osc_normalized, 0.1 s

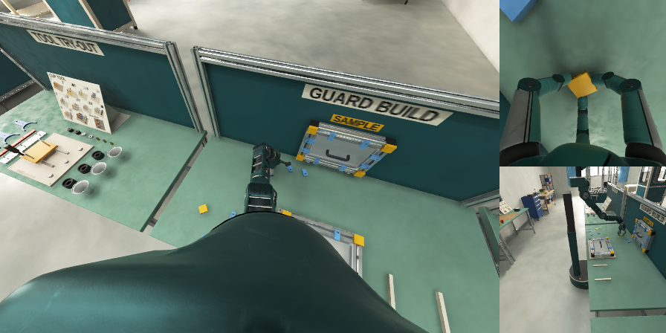R 600 17 17, 0 -1 -100, -75 66 0, 39, tips 0 -30 152, 21 12 151, -25 14 152. Base. Camera 98 15 841, 52 12 -85, 22 -97 0

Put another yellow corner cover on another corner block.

[-0.014, -0.017, 0.074, 0.000, 0.000, -0.015, 0.68, 0.000, 0.000, 0.000, 0.000, 0.000, 0.000, 0.000, 0.000, 0.000, 0.000, 0.000, 0.000]
